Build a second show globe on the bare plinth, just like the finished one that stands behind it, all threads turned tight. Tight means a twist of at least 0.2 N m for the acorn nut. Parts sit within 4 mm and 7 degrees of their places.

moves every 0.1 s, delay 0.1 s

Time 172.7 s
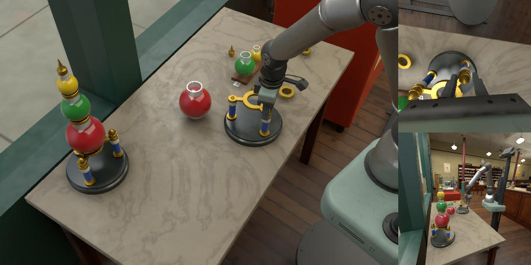C551 R544742462500600500465500406034e584615417

R501500500500491500500
R501500500500471500500
R500500500500454500500
R500500500500448500500
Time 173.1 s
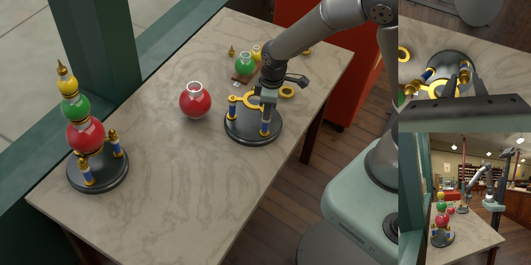C551 R544741462500600500485500401034e585615418

R500500500500447500500
R500500500500447500500
R500500500500448500500
R500500500500448500500
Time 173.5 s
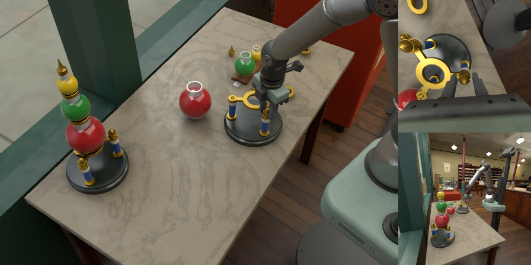C551 R544742462500600500561500421034e588614423

R500500500500447500500
R500500500500447500500
R500500500500447500500
R500500500500447500500
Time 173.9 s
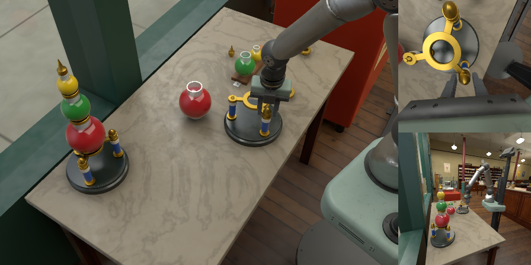C551 R544742462500600500599500489034e591614426

R500500500500448500500
R500500500500448500500
R500500500500448500500
R500500500500447500500
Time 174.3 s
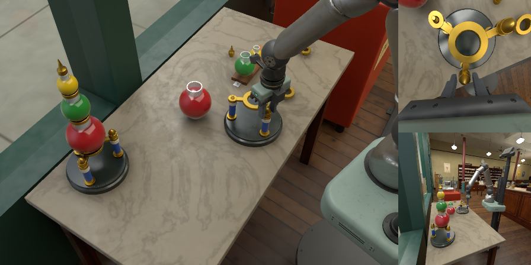C551 R544742462499600500577500564034e594614430

R500500500500447499500
R500500500500447499500
R500500500500448500500
R500500500500448500500
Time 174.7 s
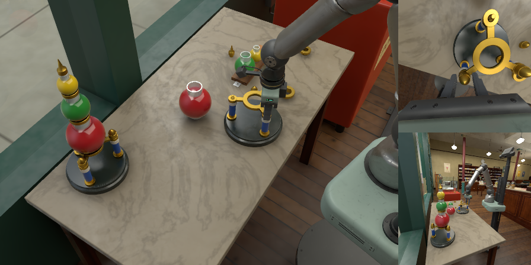C551 R544742462500600500506500600034e596614434

R500500500500447500500
R500500500500447500500
R500500500500448500500
R500500500500448500500
